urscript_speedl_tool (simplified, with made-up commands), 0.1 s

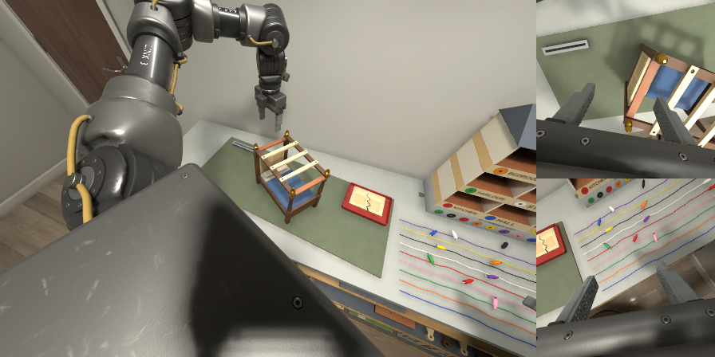R 538 435 0, 37 82 44, 76 1 -65, 80. L 6 440 593, 0 100 0, 63 0 -78, 80. Base. Head 46 53. Camera 1531, 0 80 60, 100 0 0

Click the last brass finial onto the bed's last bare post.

right: speedl(in_tool([0.000, 0.000, 0.000, 0.00, 0.00, 0.00]), a=5)
right: rq_move(70)
left: speedl(in_tool([-0.144, -0.152, 0.000, -0.02, -0.01, -0.43]), a=5)
left: rq_move(69)
set_base([0.000, 0.000, 0.00])
set_head([0.00, 0.00])
